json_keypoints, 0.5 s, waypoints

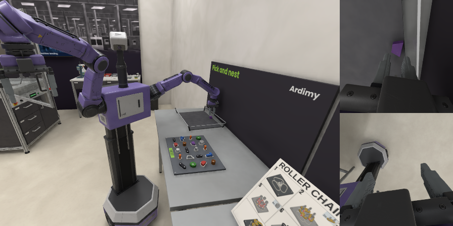R 350 -471 1369, 0 0 -100, 0 -100 0, 94. L 321 748 944, 0 0 -100, 75 66 0, 25. Base. Camera 996 -501 1515, -65 65 -39, 70 71 1
{"right": {"points": [349.5, -471.3, 1488.9, 349.6, -414.3, 1368.9, 349.5, -528.3, 1369.0]}, "left": {"points": [321.5, 748.8, 1063.8, 338.3, 763.3, 943.7, 304.2, 733.5, 943.9]}, "base": [0.0, 0.0, 0.000]}

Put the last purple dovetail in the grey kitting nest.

{"right": {"points": [349.8, -472.4, 1487.9, 350.0, -415.4, 1367.9, 349.9, -529.4, 1367.9]}, "left": {"points": [321.4, 748.8, 1031.8, 338.3, 763.3, 911.7, 304.3, 733.5, 911.8]}, "base": [0.5, -0.1, 0.000]}
